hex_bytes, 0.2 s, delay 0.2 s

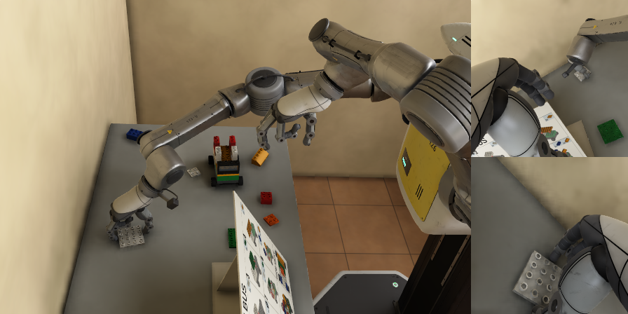R -219 1063 878, 0 100 0, -95 0 -30, 44, tips 12 9 132, 16 92 133, 7 47 80, -11 44 72. L 150 707 863, 0 100 0, 98 0 19, 75, tips 11 -5 133, 26 -97 135, 7 -96 135, -11 -43 71. Base. Camera 1076, 4 66 75, 100 -6 0

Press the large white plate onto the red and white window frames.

801801807800800800A758038197E48007E37DE800800800800800800800800800800800800452800800800800800800800800800800800800800800800
